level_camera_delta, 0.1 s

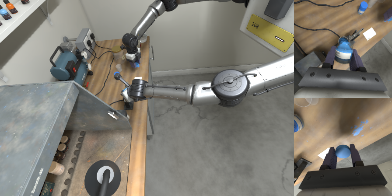R -163 664 814, 0 100 0, 52 0 85, 38. L -173 594 496, -47 72 51, 73 0 68, 39. Base. Camera 731, -10 79 61, 99 12 0

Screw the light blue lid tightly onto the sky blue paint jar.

R501460497500492500462 L500499500500500500491 B500500500
